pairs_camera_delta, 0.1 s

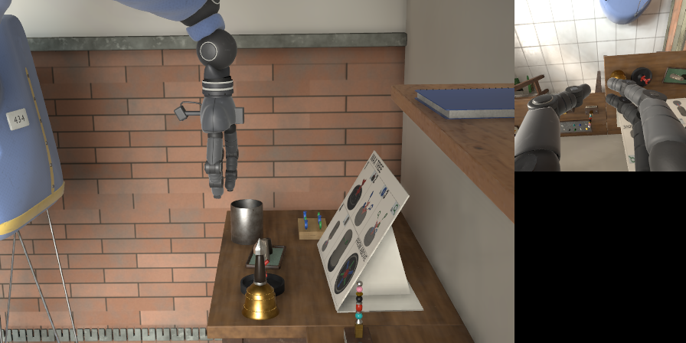R -73 23 1500, 1 97 26, 14 -25 96, 27, tips 0 -28 176, 15 21 178, -15 21 178. Base. Camera 721, -1 -97 -25

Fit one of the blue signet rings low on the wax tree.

position x=-1 y=+1 z=-2 rotation rx=+0.1 ry=+0.0 rz=+0.0 grip=-11 thumb thumb_x=+0 thumb_y=+8 thumb_z=-2 index index_x=+0 index_y=-5 index_z=-1 middle middle_x=+0 middle_y=-5 middle_z=-1 | base forward=+0 left=+5 turn_left=+0.8
